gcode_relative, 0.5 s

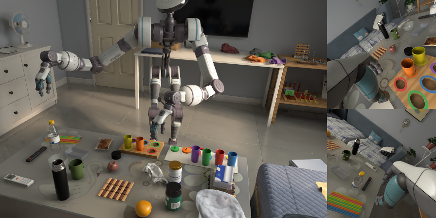R 520 -852 354, 7 -1 -100, 96 -25 7, 27, tips 21 25 153, 22 90 154, 9 54 93. L 750 -94 162, 1 -1 -100, -80 60 -1, 68, tips 21 -14 153, 30 -102 155, 6 -102 154. Camera 2145 -167 967, -91 7 -41, 6 100 3

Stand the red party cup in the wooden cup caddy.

T1 G91 G1 X0.1 Y0.1 Z0.0
T2 G91 G1 X36.0 Y110.0 Z-0.1 A0.3 B0.0 C5.3 S68.4
